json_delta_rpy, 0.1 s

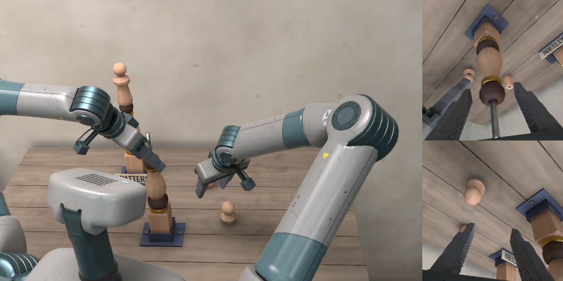R 589 5 151, 33 38 -87, -75 66 0, 60. L 517 138 275, 45 -21 -87, 43 90 0, 70. Base. Camera -402 -395 1075, 76 30 -58, 33 -94 -5

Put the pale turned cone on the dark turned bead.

{"left": {"position": {"x": -10.7, "y": 17.6, "z": 3.2}}}
